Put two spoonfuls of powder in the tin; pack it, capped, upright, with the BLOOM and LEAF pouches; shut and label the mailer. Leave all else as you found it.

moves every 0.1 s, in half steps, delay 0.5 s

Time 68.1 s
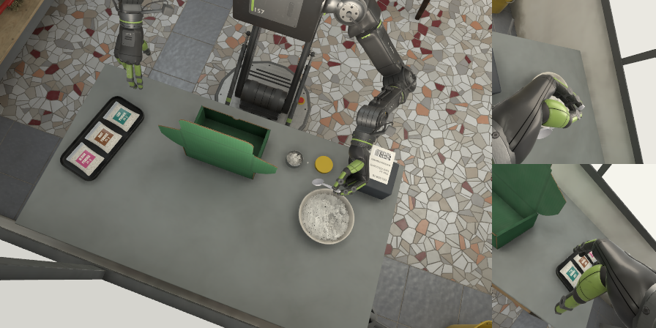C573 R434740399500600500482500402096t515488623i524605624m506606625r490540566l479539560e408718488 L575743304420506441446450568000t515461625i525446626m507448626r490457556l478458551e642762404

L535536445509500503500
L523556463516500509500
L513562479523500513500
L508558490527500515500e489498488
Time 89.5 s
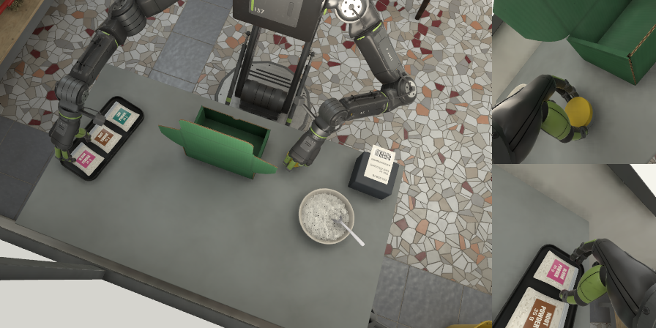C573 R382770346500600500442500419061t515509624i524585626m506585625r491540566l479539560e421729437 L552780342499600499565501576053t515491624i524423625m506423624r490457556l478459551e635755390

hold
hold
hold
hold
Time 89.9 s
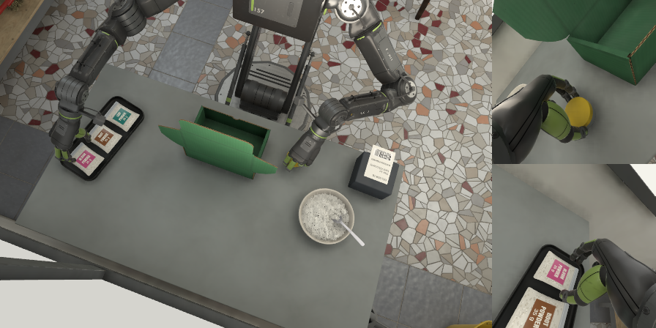C573 R382770346500600500442500419061t515509624i524585626m506585625r491540566l479539560e421729437 L552780342499600499565501576053t515492624i524424625m506423624r490457556l478459551e635755390

hold
hold
hold
hold
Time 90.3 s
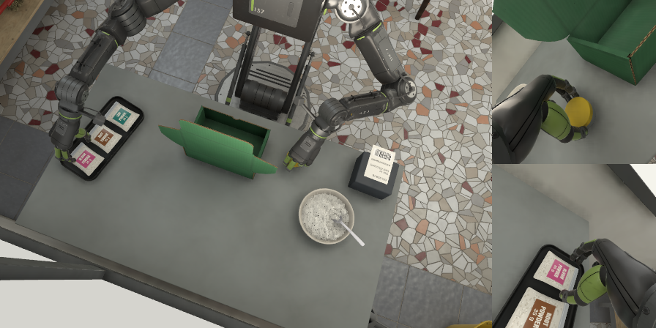C573 R382770346500600500442500419061t515509624i524585626m506585625r491540566l479539560e421729437 L552780342500600499565501576053t515492624i524424625m506423624r490457556l478459551e635755390

hold
hold
hold
hold
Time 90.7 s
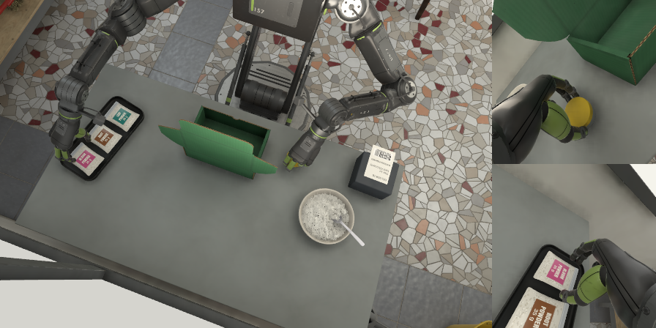C573 R382770346500600500442500419061t515509624i524585626m506585625r491540566l479539560e421729437 L552780342500600499565501576053t515492624i524424625m506423624r490457556l478459551e635755390

hold
hold
hold
hold
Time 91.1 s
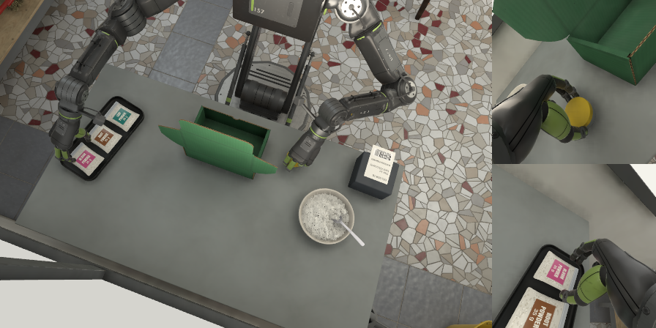C573 R382770346500600500442500419061t515509624i524585626m506585625r491540566l479539560e421729437 L552780342500600499565501576053t515492624i524424625m506423624r490457556l478459551e635755390

hold
hold
Lt503468494i498514497m500513497
hold
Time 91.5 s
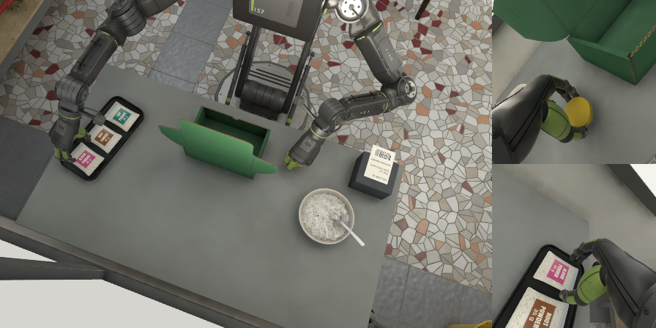C573 R382770346500600500442500419061t515509624i524585626m506585625r491540566l479539560e421729437 L552780342500600499565501576053t515492624i524424625m506423624r490457556l478459551e635755390

Lt503469495
L502498503t503472496i498512498m500511498
L502478503t503473497i498511498
L502448503t503475497m501511498
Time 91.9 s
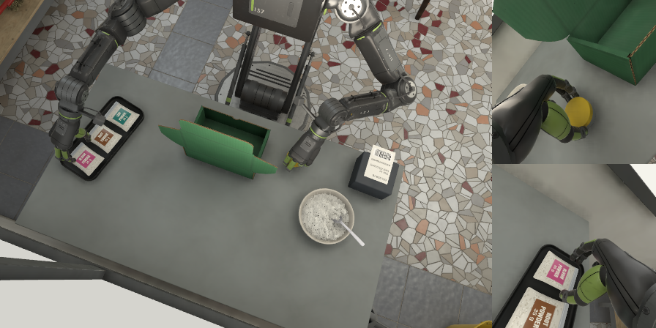C573 R382770346500600500442500419061t515509624i524585626m506585625r491540566l479539560e421729437 L552780342500600499565501576053t515492624i524424625m506423624r490457556l478459551e635755390

L501420504t502476497
L493404504t501477497m500510497
L483400504i499511499m500510498
L457418507500496500500
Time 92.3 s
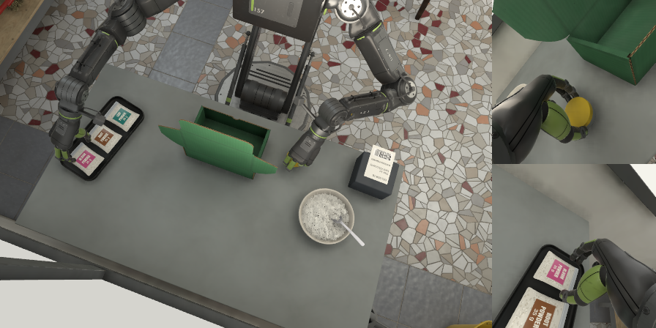C573 R382771346500600500442500419061t515509624i524585626m506585625r491540566l479539560e421729437 L552780342500600500565500576053t515491624i524423625m506423625r490457556l478459551e635755390

L425446514500490500500t500478498
L404472519500488500500
L397488519500488500500
L397496519500488500500
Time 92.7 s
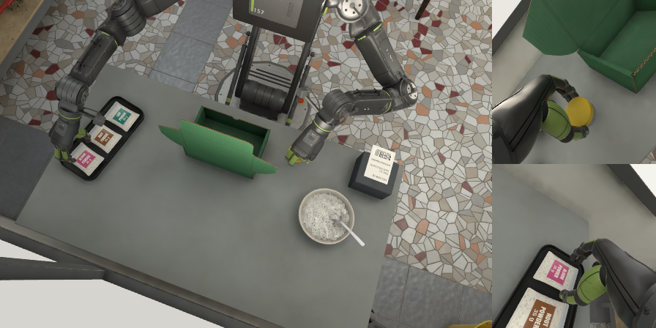C573 R382770346500600500442500419061t515509624i524585626m506585625r491540566l479539560e421729438 L552766342500600500565500576054t516491624i523423625m506423625r490457556l478459551e632750384

L397498519501488502500
L406510518501490502500
L418524514500492500500
L449520510498494501500
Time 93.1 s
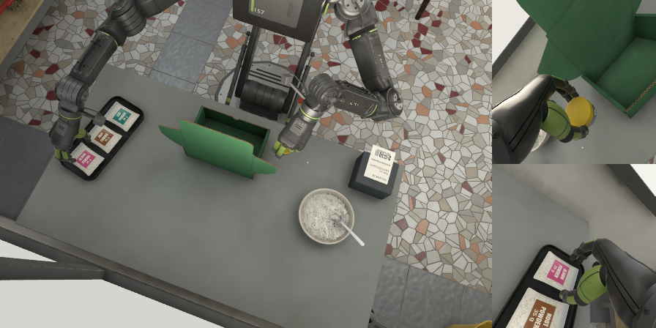C573 R382771346500600500442500419061t515509624i524585626m506585625r491540566l479539560e421729438 L537753345500600500560500580054t516491624i524422626m506422626r490457556l478459551e615747373

L482506505
hold
hold
hold
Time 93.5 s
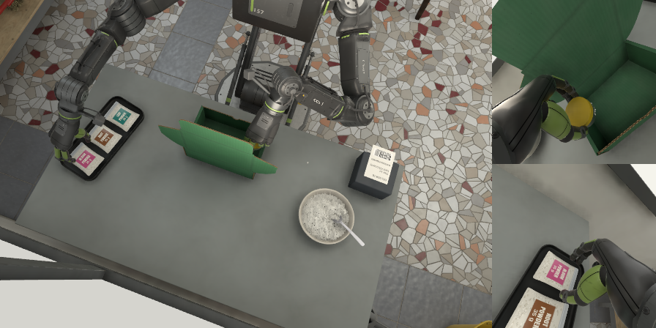C573 R381771346500600500442500419061t515509624i524585626m506585625r491540566l479539560e421729438 L515754348500600501553499585054t515491624i524422626m506422626r490457556l478459551e593747369

hold
hold
hold
hold
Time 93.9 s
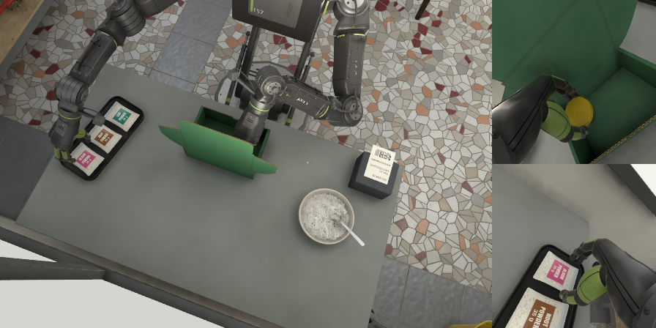C573 R382771346500600500442500419061t515509624i524585626m506585625r491540566l479539560e421729438 L508757349500600500551500586054t515491624i524422626m506422626r490457556l478459551e587748369

hold
L501544502
L498588504
L499596506
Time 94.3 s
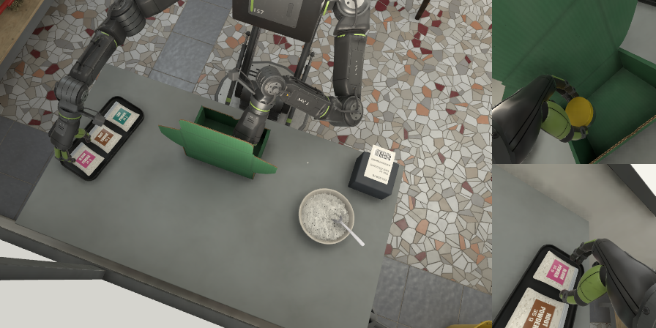C573 R381771346500600500442500419061t515509624i524585626m506585625r491540566l479539560e421729438 L508757349500600500551500586054t515491624i524422626m506422626r490457556l478459551e587748369

L502576503500502500500e522532519
L502554503e516520513
L501534502e508514509
L501516502
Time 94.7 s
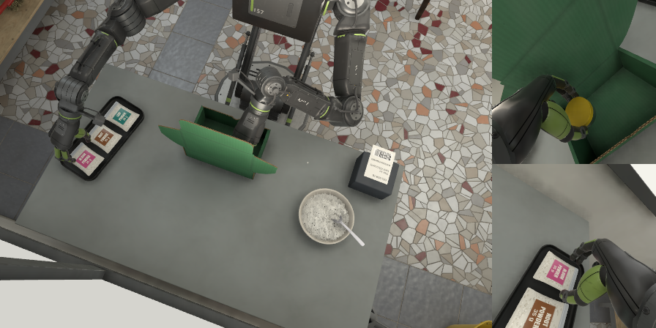C573 R381771346500600500442500419061t515509624i524585626m506585625r491540566l479539560e421729438 L508763350500600500551500586054t515491624i524422626m506422626r490457556l478459551e589753372

L503504501
hold
hold
hold
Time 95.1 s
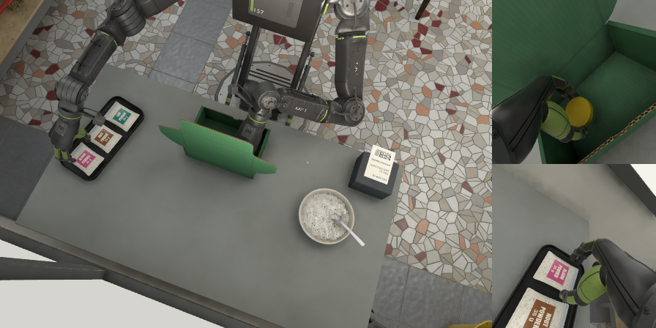C573 R382771346500600500442500419061t515509624i524585626m506585625r491540566l479539560e421729438 L508777350500600500552500586054t515491624i524422626m506422626r490457556l478459551e592757374

hold
Lt500484499i499508499m500507498
Lt500494500i500503500m500503500
Lt500501500i500499500m500499500
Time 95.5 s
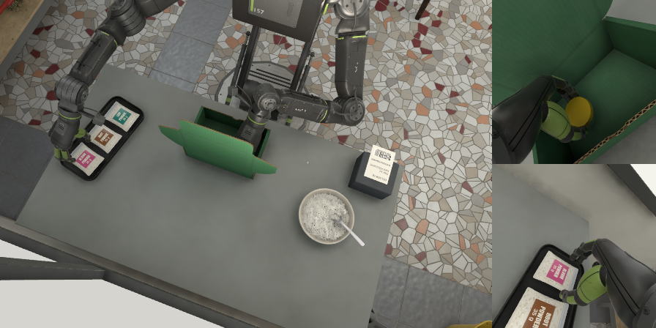C573 R381771346500600500442500419061t515509624i524585626m506585625r491540566l479539560e421729438 L508779350500600500552500585054t515491624i524423626m506422625r490457556l478459551e593758375

Lt500503500i500497500m500497500
Lt500505500i500495500m500495500
Lt500508500i500486500m500486500r500501502l500501501
Lt500505500i500489500m500489500r500502506l501502505
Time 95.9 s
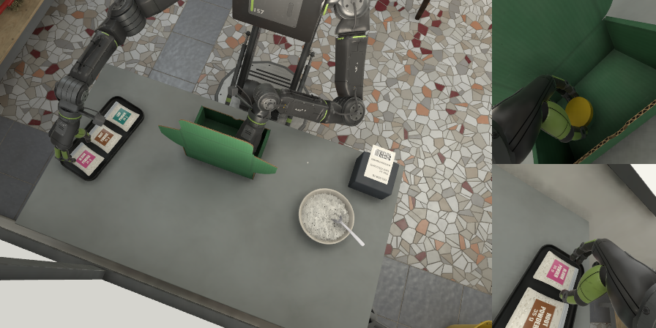C573 R381771346500600500442500419061t515509624i524585626m506585625r491540566l479539560e421729438 L508779350500600500552500585054t515492624i524423626m506422625r490457556l478459551e593758375

Lt499500500m500493500r500501505l500501504
L503492501t500495500i500502500m500505500r500501508l501501507
L503468501500504500500t500495500i500503500m500505500
L503440501500510500500t500495500m500505500
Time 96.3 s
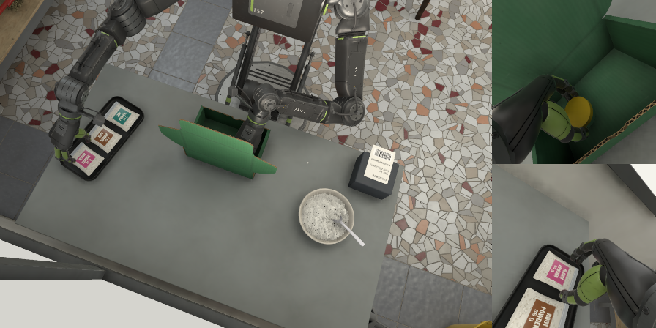C573 R381771346500600500442500419061t515509624i524585626m506585625r491540566l479539560e421729438 L508780350500600500552500586060t515495624i524420626m506420625r490457556l478459551e593758375

L504414502500520500500t500495500i500503500m500502500
L507406503500530500500t500490500i500508500m500508500
L514428503498536501500t500488500i500510500m500512500
L519458504500536500500t500489500i500510500m500512500
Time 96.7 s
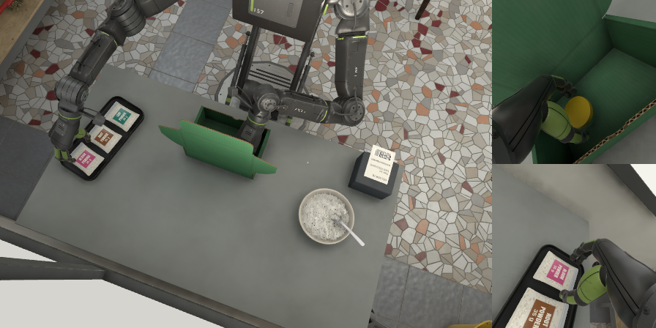C573 R381771346500600500442500419061t515509624i524585626m506585625r491540566l479539560e421729438 L508779350500600500552500586073t515498624i524409626m506410626r490459562l478460556e593758375

L519478504500536500500t500491500i500510500m500506500
L518486502500536500500t500498500i500506500m500504500
L519494504500536500500t500498500i500505500
L519496504500536500500i500503499m500503499
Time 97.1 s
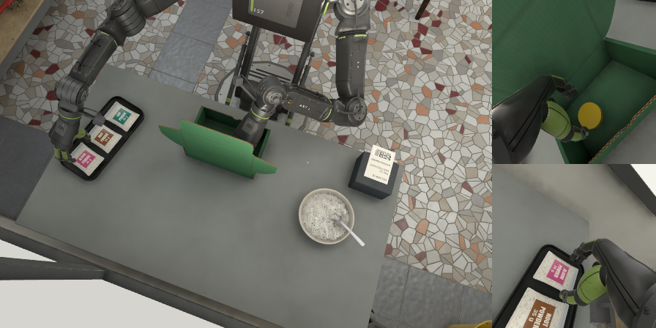C573 R381771346500600500442500419061t515509624i524585626m506585625r491540566l479539560e421729438 L508764350500600500563500578061t515491624i524414626m506416626r490459566l479461560e592751371

L519496504501536502500t500490498i499506498m500505498r500500498l500500499
L522496504501536502500t500498500i500500499m500499500r499500500l500501500
L524500503500536500500i500498500m500498500
L524500503500536500500m500497501r500500501l500500501
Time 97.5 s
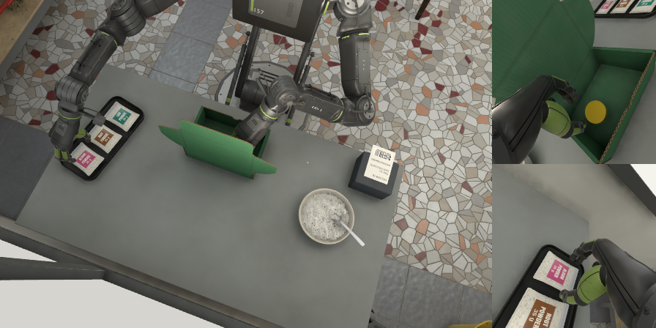C573 R382771346500600500442500419061t515509624i524585626m506585625r491540566l479539560e421729438 L512758351500600500582500558037t515480624i524427626m506427626r490459566l479461560e597748370

L522500504500538500500
L522498504500538500500
L522498504500536500500
L522498504500536500500
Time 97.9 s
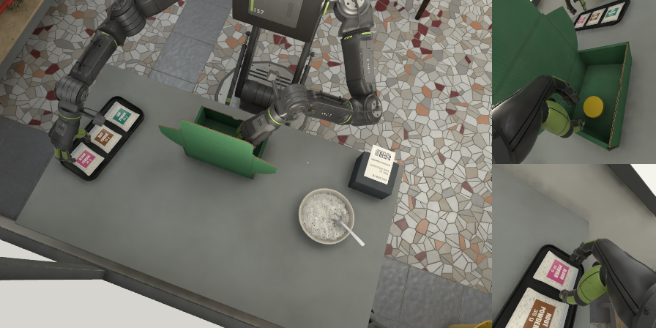C573 R381771346500600500442500419061t515509624i524585626m506585625r491540566l479539560e421729438 L516757351500600500594500534028t515474624i523432624m506431624r490459565l479461559e603747370

L522500504500536500500
L522500504500536500500
L521502503500536500500
L518506502500534500500
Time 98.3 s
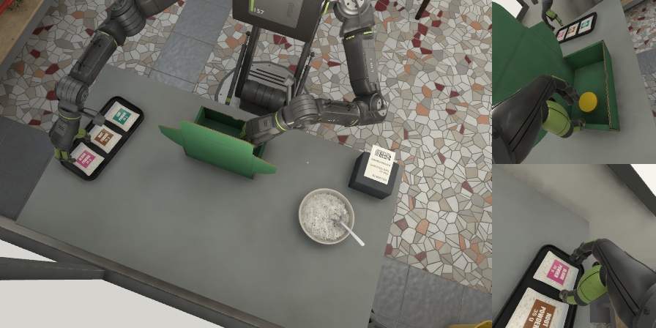C573 R381771346500600500442500419061t515509624i524585626m506585625r491540566l479539560e421729438 L520757352500600500600500506034t515477624i524429625m506428625r490460566l478461560e606747371

L512522504500520500500
L509538503
L507546503
L504542502500500500500
